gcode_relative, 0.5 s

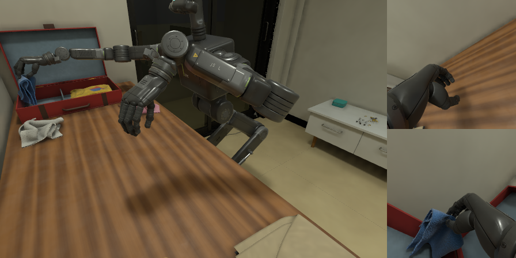R 810 -474 164, 63 0 -78, 78 0 63, 6, tips 14 35 124, 22 56 126, 3 56 126, -13 49 122, -27 50 110. L 511 374 192, 10 2 -99, -98 -19 -10, 36, tips 15 -21 124, 21 -72 125, 4 -72 125, -12 -73 122, -27 -75 109. Base. Camera 655 866 471, -47 -72 -51, -84 54 0

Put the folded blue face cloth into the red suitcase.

T1 G91 G1 X-17.7 Y-1.2 Z-49.9 A-0.1 B-0.9 C0.1 S0.0
T2 G91 G1 X0.0 Y0.0 Z0.0 A0.0 B0.0 C0.0 S36.1
